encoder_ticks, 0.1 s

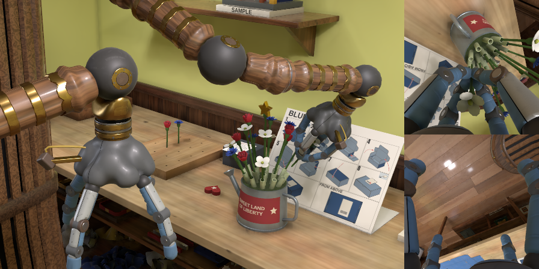R joints 66 61 -97 131 62 -103 -27, 497 -234 327, 0 0 -100, 0 100 0, 195, tips 0 -110 179, 109 0 179, 0 109 179, -109 0 179. L joints -16 64 91 72 -94 -95 22, 575 517 238, -53 7 -84, -16 -99 2, 0, tips 0 9 179, 10 0 179, -1 -10 179, -10 0 179. Torso joints 581. Camera 1037 -911 816, -46 82 -34, 87 49 2
2801,2737,939,3533,2758,870,1741,195,0,-110,179,109,0,179,0,109,179,-109,0,179,1870,2772,3084,2868,975,967,2304,0,0,9,179,10,0,179,-1,-10,179,-10,0,179,581

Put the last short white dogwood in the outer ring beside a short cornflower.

2801,2737,939,3533,2758,871,1740,195,0,-110,179,109,0,179,0,109,179,-109,0,179,1867,2756,3090,2867,987,975,2303,0,0,2,174,0,0,173,-2,1,173,2,-1,172,581
